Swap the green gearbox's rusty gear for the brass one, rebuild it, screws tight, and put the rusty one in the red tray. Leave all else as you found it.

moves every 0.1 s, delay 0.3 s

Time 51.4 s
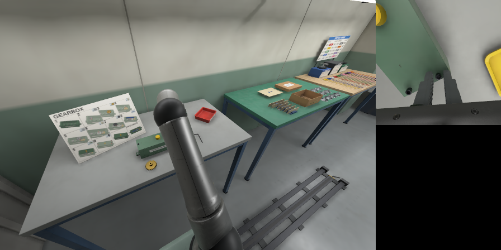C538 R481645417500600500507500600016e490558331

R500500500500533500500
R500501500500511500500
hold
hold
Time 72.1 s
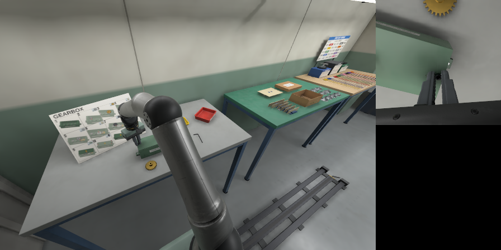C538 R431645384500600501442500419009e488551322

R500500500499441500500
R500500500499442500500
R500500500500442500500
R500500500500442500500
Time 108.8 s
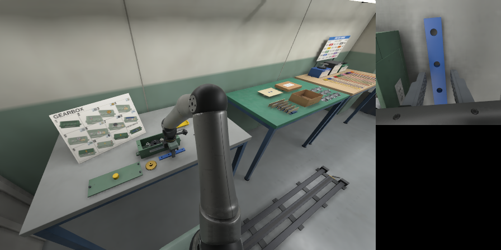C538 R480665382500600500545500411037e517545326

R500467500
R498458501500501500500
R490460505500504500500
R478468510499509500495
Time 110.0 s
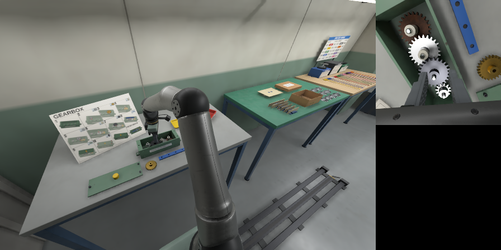C538 R454644394500600500510500400032e506548327

R501507499
hold
hold
hold
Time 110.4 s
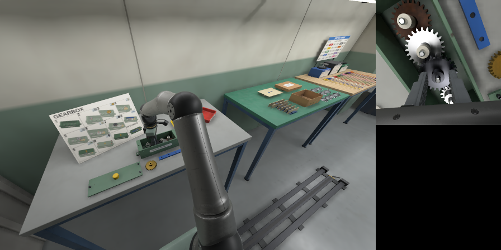C538 R452652395500600500507500400032e502552331

R500500500500500500468
hold
hold
hold
R500494500
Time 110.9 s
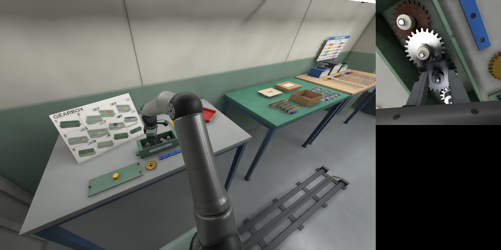C538 R452652395500600500507500400018e502552331

R500482500
R497468498
R491458496
R477464489
R459482480
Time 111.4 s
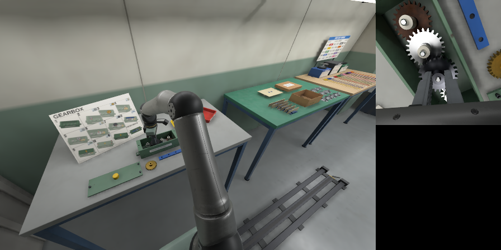C538 R453649395500600500507500400018e503551330

R451498476
R449502475
R449501475
R449502475
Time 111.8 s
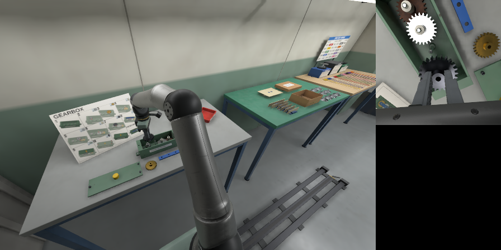C538 R443636390500600500507500400018e500549326

R459511480
R477528488
R491540496
R498541499
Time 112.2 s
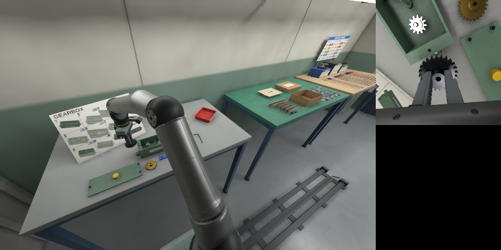C538 R420637379500600500507500400018e488553324

R500533499
R500522500
R500511500
hold
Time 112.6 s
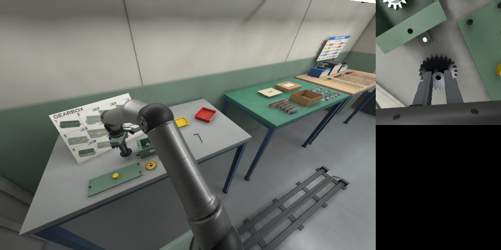C538 R414653376500600500507500400018e481559327

hold
R500499500
hold
hold
hold
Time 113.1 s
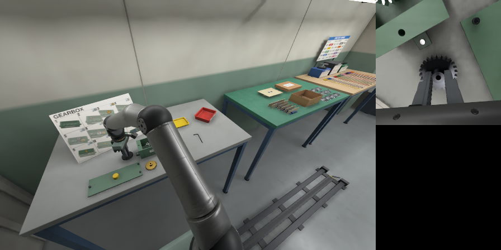C538 R413658376500600500507500400018e480561328

R500500500500500500514
hold
hold
hold
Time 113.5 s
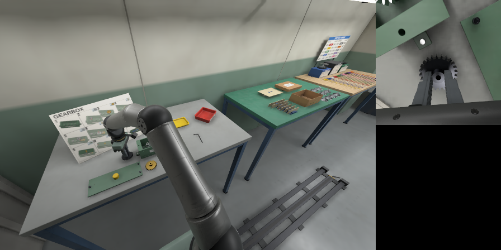C538 R413658376500600500507500400023e480561328

R500497500
R501488499
R502476500
R505463502
R515463507500500500497
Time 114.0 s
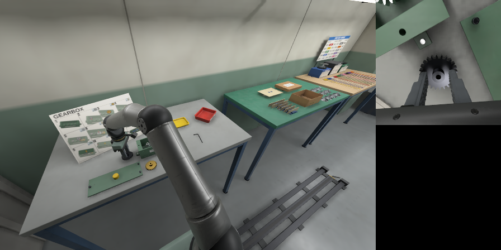C538 R413657376500600500507500400032e480561328

R532478516
R545494523
R550501525
R550501524
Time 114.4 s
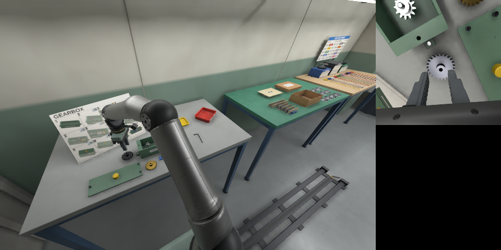C538 R418643378500600501507501400029e485555325

R549501525
R549501524
R549502524
R544506522
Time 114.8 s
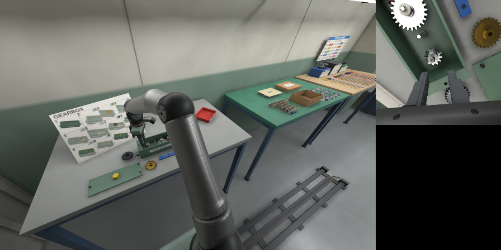C538 R440643389500600500507500400029e496551327

R530516515
R515523507
R505520503
R502513501
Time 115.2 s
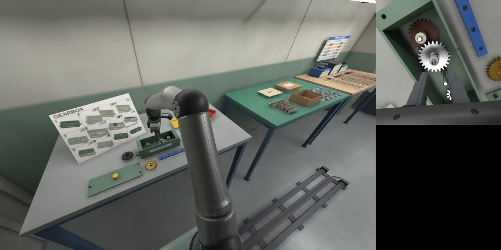C538 R460645399500600500507500400029e506550329

R500506500
hold
hold
hold
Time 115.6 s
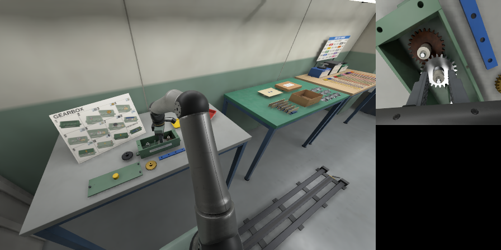C538 R463652400500600500507500400029e507552332

R500500500500500500471
hold
hold
hold
R500496500
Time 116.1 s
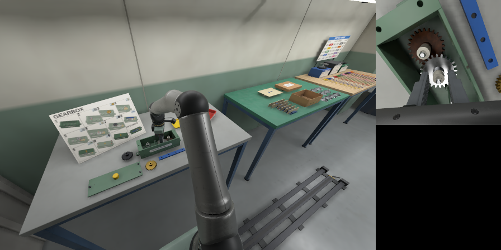C538 R462653400500600500507500400016e507552333

R500485500
R506476499
R520475498
R537481497
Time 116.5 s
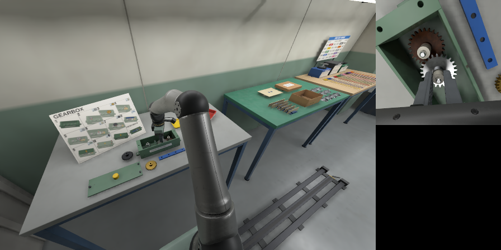C538 R462651400500600500507500400016e507552332

R547491496
R553499495
R555502495
R555502495
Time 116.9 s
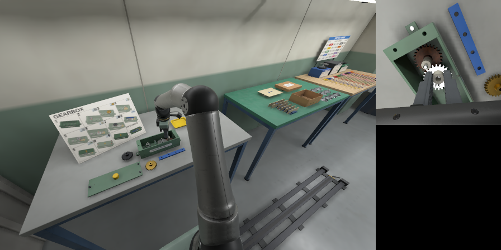C538 R474642399500600501507501400016e512546327

R554503495
R546510496
R527527498
R509540499
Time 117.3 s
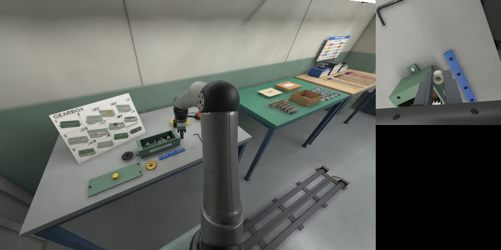C538 R498643397500600501507501400016e522541322

R501541500
R500533500
R500523500
R500514500
